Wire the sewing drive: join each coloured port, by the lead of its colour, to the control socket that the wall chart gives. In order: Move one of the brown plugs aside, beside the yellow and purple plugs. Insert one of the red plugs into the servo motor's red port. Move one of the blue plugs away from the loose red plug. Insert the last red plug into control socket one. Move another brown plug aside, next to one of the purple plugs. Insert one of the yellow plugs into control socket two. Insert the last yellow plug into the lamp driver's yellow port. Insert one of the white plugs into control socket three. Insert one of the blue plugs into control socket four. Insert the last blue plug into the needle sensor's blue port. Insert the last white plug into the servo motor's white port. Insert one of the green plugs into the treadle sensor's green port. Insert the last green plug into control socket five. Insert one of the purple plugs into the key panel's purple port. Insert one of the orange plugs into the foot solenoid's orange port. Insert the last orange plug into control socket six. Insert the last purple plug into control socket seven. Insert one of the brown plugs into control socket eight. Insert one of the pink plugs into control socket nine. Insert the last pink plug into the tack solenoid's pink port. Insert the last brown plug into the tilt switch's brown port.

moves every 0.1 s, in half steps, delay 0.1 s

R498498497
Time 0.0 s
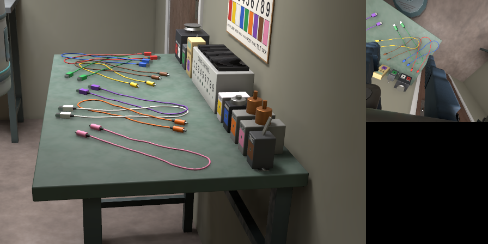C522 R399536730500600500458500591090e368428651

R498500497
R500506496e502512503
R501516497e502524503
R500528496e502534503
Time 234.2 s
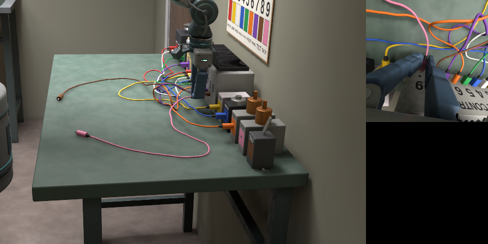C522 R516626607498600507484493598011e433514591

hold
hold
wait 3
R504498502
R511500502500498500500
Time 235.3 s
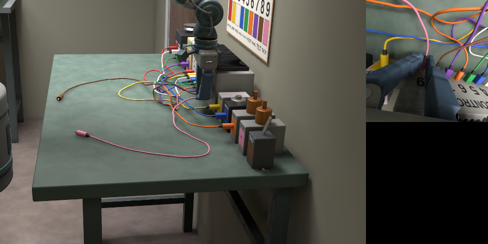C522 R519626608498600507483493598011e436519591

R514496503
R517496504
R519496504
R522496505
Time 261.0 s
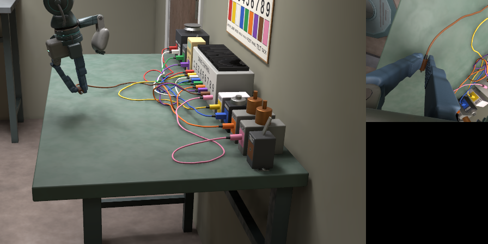C522 R439618586516598511584481550011e368482569

R561494396495448503500
R561494396494448502500
R561494396494448502500
R561492396494448502500
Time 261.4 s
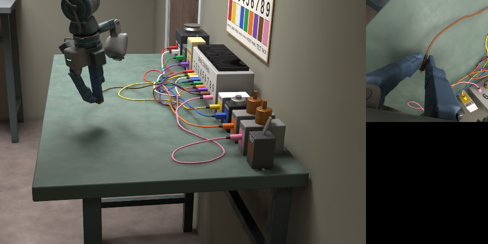C522 R453617564509599513561484578011e378487559

R561492396494450502500
R563492395494450502500
R563492395494450502500
R561494396493450500500
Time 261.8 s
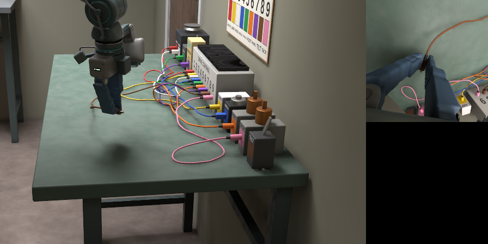C522 R467616542502599512529488595011e388496549

R561494396494450499500
R559492400494452499500
R555492405494454499500
R545494426494464499500
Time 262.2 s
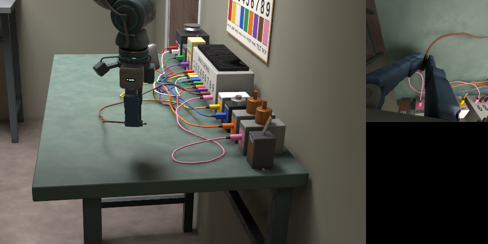C522 R478615523499600510498490600011e396505541

R530496450496476498500
R514496474496486498500
hold
hold
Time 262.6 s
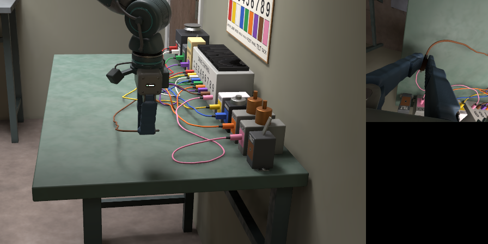C522 R484615513498600507482493598011e401513536

hold
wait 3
R498496504
hold
R497496502
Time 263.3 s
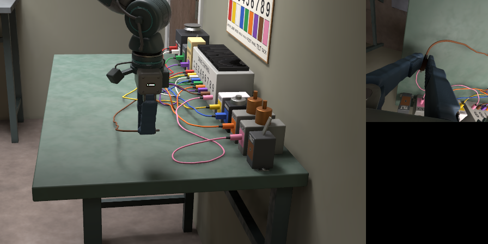C522 R484615513499600507482493598011e401513536

hold
hold
B502499500
B510496500
B524491500
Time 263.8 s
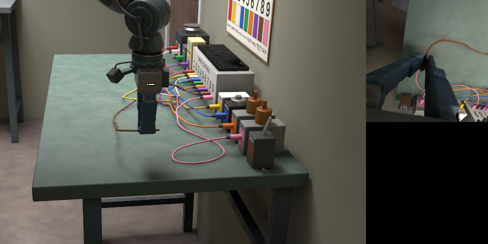C522 R484615514499600507482493598011e401513536

B538485500
B548481500
B553479500
B552479500
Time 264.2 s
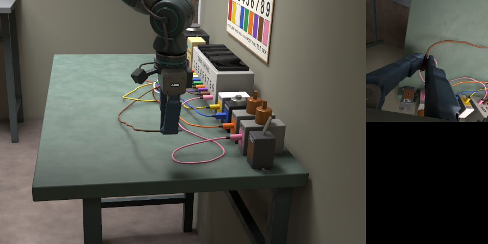C522 R499615515499600507482493598011e417513537

B547481500
B537485500
B524490500
hold
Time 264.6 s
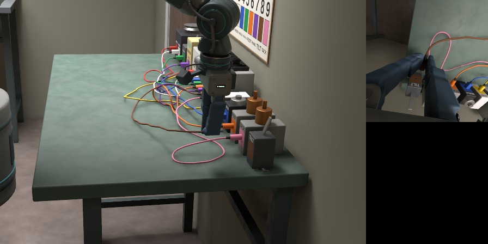C522 R522615516498600507482493598011e439512539

hold
hold
hold
hold
